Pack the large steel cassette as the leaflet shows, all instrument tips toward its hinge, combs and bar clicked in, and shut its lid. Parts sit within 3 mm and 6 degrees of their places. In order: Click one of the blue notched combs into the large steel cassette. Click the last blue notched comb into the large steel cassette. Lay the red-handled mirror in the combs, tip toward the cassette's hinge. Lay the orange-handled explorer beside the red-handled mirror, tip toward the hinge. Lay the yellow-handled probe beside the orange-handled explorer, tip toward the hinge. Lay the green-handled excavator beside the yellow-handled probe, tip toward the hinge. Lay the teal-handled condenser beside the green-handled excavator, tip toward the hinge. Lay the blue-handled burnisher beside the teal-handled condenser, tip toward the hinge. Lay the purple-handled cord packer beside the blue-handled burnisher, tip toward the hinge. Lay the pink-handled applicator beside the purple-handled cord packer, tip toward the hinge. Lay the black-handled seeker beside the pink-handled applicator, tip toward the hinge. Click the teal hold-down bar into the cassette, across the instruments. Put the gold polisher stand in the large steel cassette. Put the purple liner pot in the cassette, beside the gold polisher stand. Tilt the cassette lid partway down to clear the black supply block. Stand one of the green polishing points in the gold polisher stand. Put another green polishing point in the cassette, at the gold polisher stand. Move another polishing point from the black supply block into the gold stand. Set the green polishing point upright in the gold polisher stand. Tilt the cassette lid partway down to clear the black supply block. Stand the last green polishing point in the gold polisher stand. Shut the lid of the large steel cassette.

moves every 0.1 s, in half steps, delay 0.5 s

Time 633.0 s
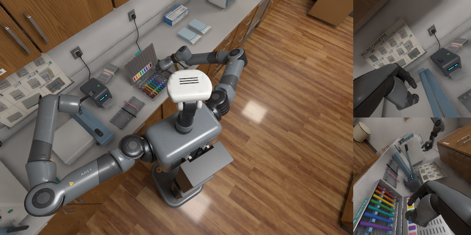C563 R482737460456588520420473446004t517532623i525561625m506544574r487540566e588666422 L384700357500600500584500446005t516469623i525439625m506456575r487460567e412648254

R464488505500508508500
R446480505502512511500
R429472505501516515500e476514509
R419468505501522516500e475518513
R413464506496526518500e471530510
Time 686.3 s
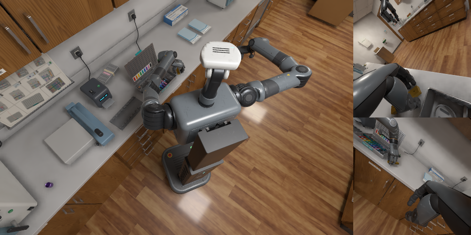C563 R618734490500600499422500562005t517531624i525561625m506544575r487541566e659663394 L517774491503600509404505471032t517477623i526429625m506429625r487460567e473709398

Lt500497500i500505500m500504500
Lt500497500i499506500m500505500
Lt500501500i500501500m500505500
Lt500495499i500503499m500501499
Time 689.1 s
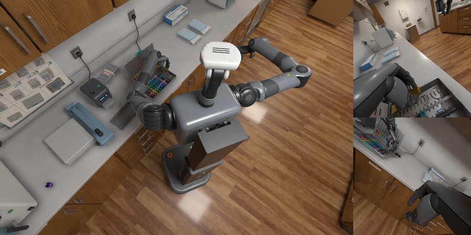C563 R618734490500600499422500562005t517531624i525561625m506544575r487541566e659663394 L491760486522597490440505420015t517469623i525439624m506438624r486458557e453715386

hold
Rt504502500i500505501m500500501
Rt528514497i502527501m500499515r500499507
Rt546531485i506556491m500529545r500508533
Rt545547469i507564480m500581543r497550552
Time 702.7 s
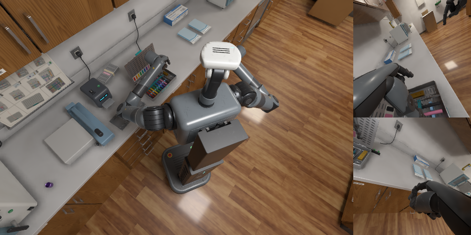C563 R589734478500600500464500593000t535577594i529610621m506540564r487537560e648716387 L490740469509600502463506407069t517513622i529399625m506456576r487460566e440720368

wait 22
L497482495t500490502i500501500
L494462490498498502500t499484502i499507500
L483434482495496503500t499483502i499509500
L473414474493492505500t500487500i499508499
L459406461489488506500t500489500i499508499
L447410450482484508500t500487500i499510500
L437424439478478508500t500493500i499511500
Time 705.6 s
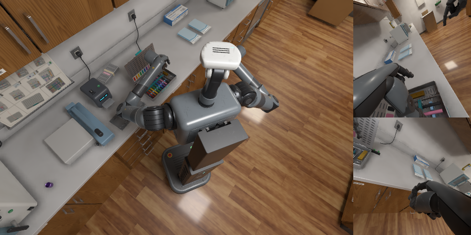C563 R589734478500600500464500593000t535577594i529610621m506540564r487537560e648716387 L490737469509600502463505407064t517508623i528401626m506456575r487460566e440719368

L430436434478474508500i499511500
L425452429476470507500t500499500i499504500e453450469
L422462424476468507500i499505500e434420447
L422472418478466506500t500498500e431408424
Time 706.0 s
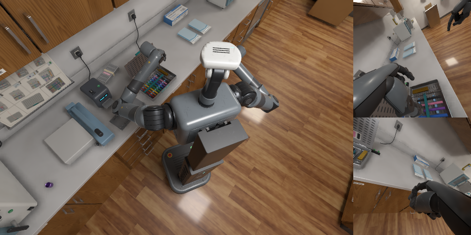C563 R589734478500600500464500593000t535577594i529610621m506540564r487537560e648716387 L483720462505600496470498405040t517491624i527413625m506456575r487460566e435713370

L420480415481466504500t500497500e442410408
L421488413481466502500i500504499e460432401
L421492411484466501500t500493499i499507498m500500498r500500499e475436398
L423498412484464499500t500498500i500499500m500500501r500500501e484436386
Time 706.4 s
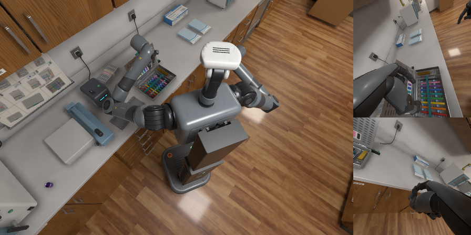C563 R589734478500600500464500593000t535577594i529610621m506540564r487537560e648716387 L468707447502598481490481402029t517485624i526423625m506456575r487460566e427704366

L425502412486466497500i500497501m500500501
L427506411488466499500t500502500m500500501r500500501
Re498500500 L431508413490468500500i500499500e516486405
L431510413492470498500e522534419
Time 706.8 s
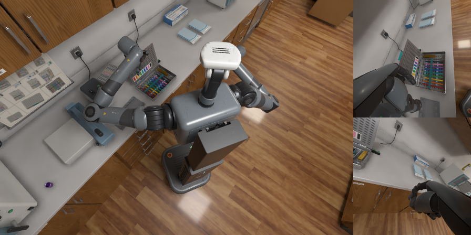C563 R589734478500600500464500593000t535577594i529610621m506540564r487537560e648716387 L451704428506595469515468406024t517482624i526428625m506456575r487460566e415687347

L428514409492468498500e528542420
L426518406494466501500e535522415
L427518404494466501500e539510412
L429520403496466501500e544508418
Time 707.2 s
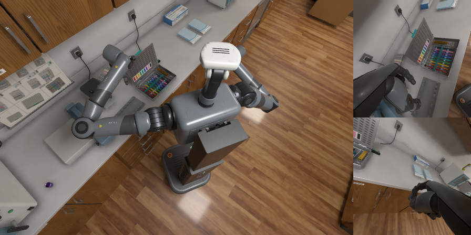C563 R589734478500600500464500593000t535577594i529610621m506540564r487537560e648716387 L435704409516592464538461416023t517481624i526426625m506456575r487460567e414675323

L427522402498466502500e548502420
L427522402498468502500e548506431
L429524403497468503500e550526441
L429526403499468504500e549532453
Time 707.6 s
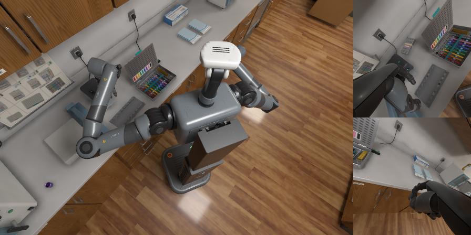C563 R589734478500600500464500593000t535577594i529610621m506540564r487537560e648716386 L420707390526590466556457429024t517481623i526427625m506456575r487460567e420682304

L431528403499468504500e548528457
L431530401499468504500e547522461
L433530402501470506500
L434532400501470506500e542528476
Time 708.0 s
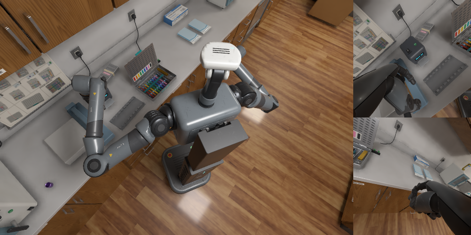C563 R589734478500600500464500593000t535577594i529610621m506540564r487537560e648716387 L405711369533590472572457446024t517481623i526427625m506456575r487460567e430684287

L435534402501470506500e536530483
L435536404500470508500e532522484
L433538402500470510500e528514486
L435540402500470510500e523510489
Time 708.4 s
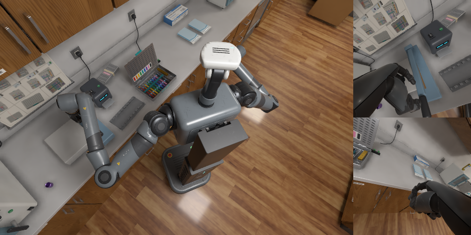C563 R589734478500600500464500593000t535577594i529610621m506540564r487537560e648716387 L390717348536591481584459464024t517481623i526427625m506456575r487460567e441690278

L435542402500472510500e518510494
L437544404499474512500e513510497
L436548406499472512500e508510500
L436552408499472512500
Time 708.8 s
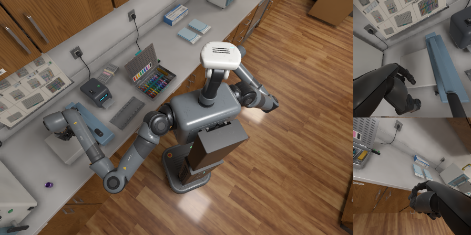C563 R589734478500600500464500593000t535577594i529610621m506540564r487537560e648716386 L376724328535593490592464483024t517481623i526427625m506456575r487460567e448695274

L437552411499474514500
L437556413497476514500
L436562417495478513500
L435568421495480513500
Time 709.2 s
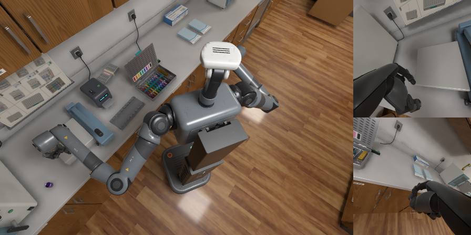C563 R589734478500600500464500593000t535577594i529610621m506540564r487537560e648716387 L362733307529596497596471503024t517481623i526427625m506456575r487460567e452697272

L436572429497482514500
L444570445497486512500
L453566461496490507500
L466550476497494505500
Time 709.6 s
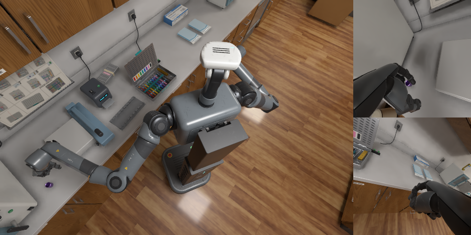C563 R589734478500600500464500593000t535577594i529610621m506540564r487537560e648716387 L348745289522598502595478521024t517481623i526427625m506456575r487460567e450700275

L476534487
R502500500 L489518494
L496506499
hold
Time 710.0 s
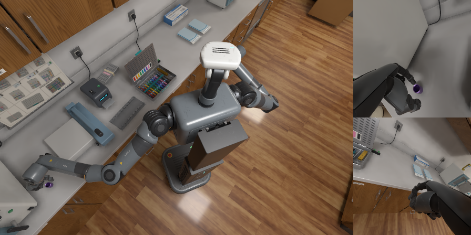C563 R589734478500600500464500593000t535577594i529610621m506540564r487537560e648716386 L335760275515599503594485532024t517481623i526427625m506456575r487460567e442703282

hold
hold
L503508495
L506516493
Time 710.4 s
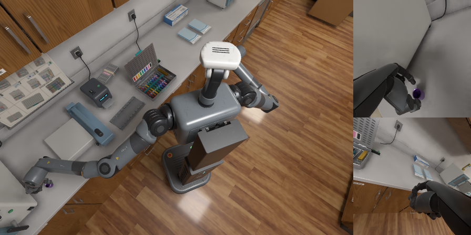C563 R589734478500600500464500593000t535577594i529610621m506540564r487537560e648716386 L330766273513599502593487534024t517481623i526427625m506456575r487460567e436704289

L503518495
L500516498
L500516500
L500512500
L500506500
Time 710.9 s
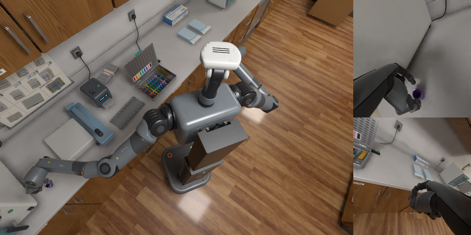C563 R589734478500600500464500593000t535577594i529610621m506540564r487537560e648716386 L331767272513599502593488534024t517481623i526427625m506456575r487460567e436704290

hold
hold
Lt500497500i500503500
Lt500495500i499505500
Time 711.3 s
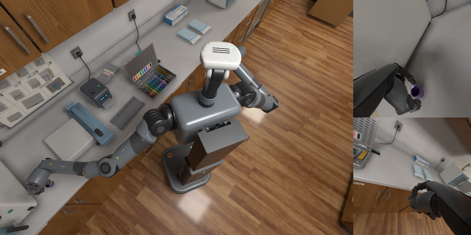C563 R589734478500600500464500593000t535577594i529610621m506540564r487537560e648716386 L331771272513599502593487534024t517481623i526427625m506456575r487460567e436705291

hold
Lt500496500i500505500
Lt500497500i500505500
Lt500497500i500505500
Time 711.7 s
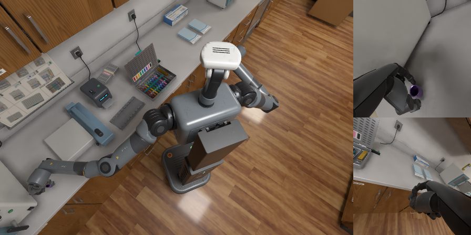C563 R589734478500600500464500593000t535577594i529610621m506540564r487537560e648716387 L331771272513599502593488534024t517481623i526427625m506456575r487460567e436705291

Lt500499500i500501500
Lt501495499i500504498m500500498r500500498
Lt501493499i499507498m500500497r500500497
Lm500500497
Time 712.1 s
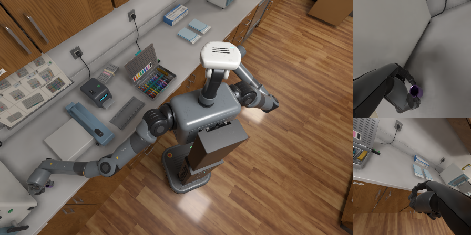C563 R589734478500600500464500593000t535577594i529610621m506540564r487537560e648716386 L331771272513599502593487534016t517476623i525432625m506456575r487460567e436705291

Lt501492498i500508498m500500497r500500497
Lm500500497r500500497
Lm500500497r500500497
L500498500i499508498m500500497r500500497
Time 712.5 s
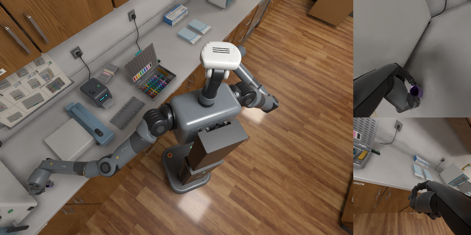C563 R589734478500600500464500593000t535577594i529610621m506540564r487537560e648716386 L331771272513599502593488534014t517475623i525434625m506456574r487460566e436705291

L499484504
L499466512m500500497r500500497
L501444533502500498500
L506428557505498497500m500500497r500499498e512482474
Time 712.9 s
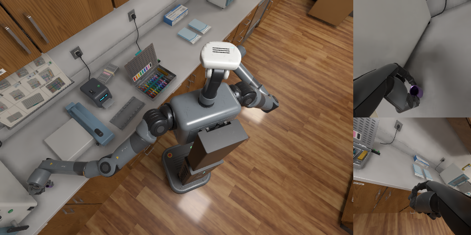C563 R589734478500600500464500593000t535577594i529610621m506540564r487537560e648716386 L331771272513599502593488534013t516475623i525435625m506456570r487460562e436705291

L513420574507500495500
L523420585508500493500
L530426590510500492500m500499498r500499499
L535432592512500492500
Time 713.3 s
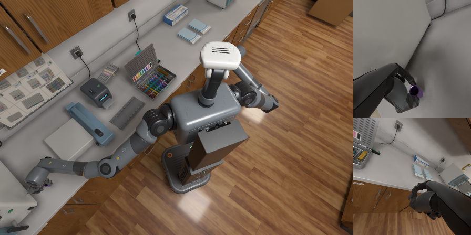C563 R589734478500600500464500593000t535577594i529610621m506540564r487537560e648716387 L331767274513599502593487534013t516474623i525434625m506456567r487460559e437705290

L543438593512500492500
L549444595512502490500
L551450595512502490500e502500498
L553452597512502492500
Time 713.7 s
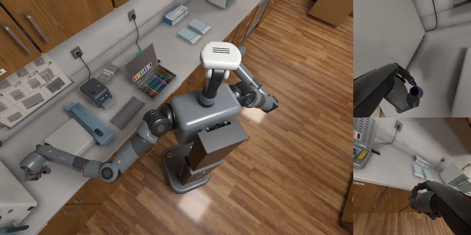C563 R589734478500600500464500593000t535577594i529610621m506540564r487537560e648716387 L335750290515599506593483534013t516474623i525435625m506456564r487459558e440702284

L557456598512502492500
L559462597512502492500
L561466597510502492500
L565470598510504492500e491506512
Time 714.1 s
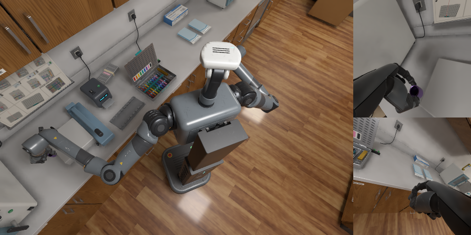C563 R589734478500600500464500593000t535577594i529610621m506540564r487537560e648716387 L344737310520597515592476532014t516474623i525435625m506455563r487458557e442702283

L565474596510504492500e489504512
L567474596510504494500e486502515
L569478597508504493500e482484506
L571482597506502493500e479474504
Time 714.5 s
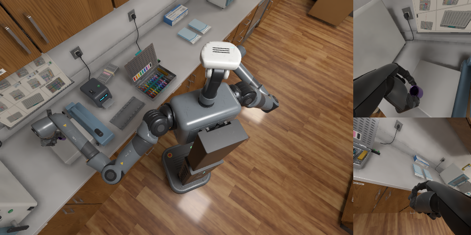C563 R589734478500600500464500593000t535577594i529610621m506540564r487537560e648716386 L357727332524594522591470529014t516474623i525435625m506455563r487458557e442704283

L573486596505502495500e477466503
L573488596507504495500e475470513
L574492594e470480526
L574494594505504497500e465484538
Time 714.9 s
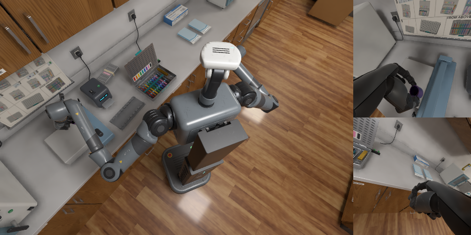C563 R589734478500600500464500593000t535577594i529610621m506540564r487537560e648716387 L371722353528592527590465525014t516474623i525435625m506455563r487458557e440705286

L576498594
L578500593502504498500
L579502591500504498500
L579504591500504498500
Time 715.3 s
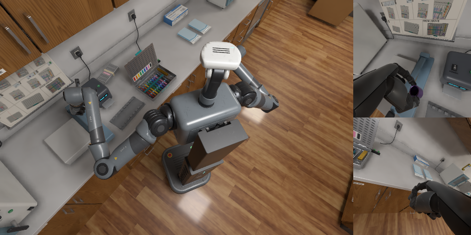C563 R589734478500600500464500593000t535577594i529610621m506540564r487537560e648716387 L387719373532590530590461521014t516474623i525435625m506455563r487458557e435699287

L581508591500504500500
L581510589500504500500
L576512584500504502500
L575514580500504502500t503493499r500499499
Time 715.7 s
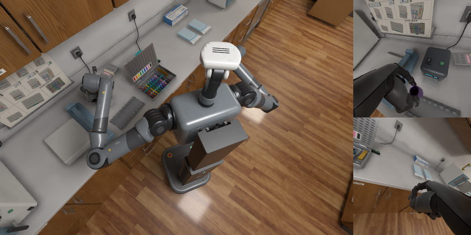C563 R589734478500600500464500593000t535577594i529610621m506540564r487537560e648716387 L404719394534589530590460518014t516474623i525435625m506455563r487458557e427694296

L577518580498504502500
L582522583498504502500
L586524586495504503500e507536626
L586526584495504505500e512508623
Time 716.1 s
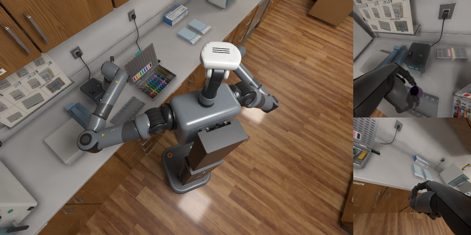C563 R589734478500600500464500593000t535577594i529610621m506540564r487537560e648716387 L422721413534590528590461516013t516474623i525435625m506455563r487458557e418685312

L587530582495504505500e523502622
L587534578493504505500e532502615
L586536574492504507500e545506612
L585540572492504509500e556506608
